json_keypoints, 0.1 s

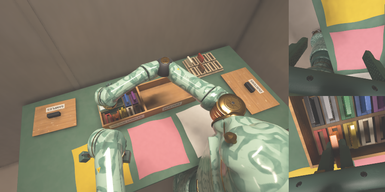R 582 -311 114, 9 -23 -97, -91 -41 2, 12. L 475 -31 256, 0 0 -100, 0 -100 0, 110. Base. Camera 356 78 870, 8 -54 -84, -99 -9 -4
{"right": {"points": [571.8, -282.8, 229.7, 596.8, -304.2, 113.3, 567.9, -317.3, 113.8]}, "left": {"points": [475.4, -31.1, 375.9, 475.1, -96.0, 255.9, 475.2, 34.0, 256.0]}, "base": [0.0, 0.0, 0.000]}

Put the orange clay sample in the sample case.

{"right": {"points": [572.8, -283.7, 203.9, 598.0, -305.7, 87.7, 571.8, -317.7, 87.9]}, "left": {"points": [474.8, -31.5, 376.2, 474.5, -96.4, 256.2, 474.6, 33.6, 256.3]}}
